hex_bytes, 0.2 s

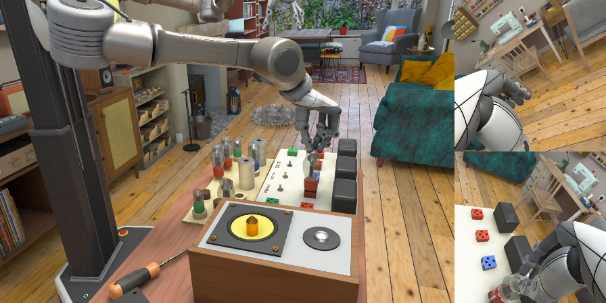R 180 307 706, 0 100 0, 91 0 41, 4, tips 17 40 134, 25 60 135, 7 60 135, -10 43 71. L 187 91 1268, 0 100 0, -100 0 9, 104, tips 9 10 133, 25 -112 135, 7 -113 135, -11 -113 131. Camera 488, -2 40 92, 100 5 0

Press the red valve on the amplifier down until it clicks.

8127F285E800800800F668008008008008008008008008008008008007FC8047FE800800800000800800800800800800800800800800800800
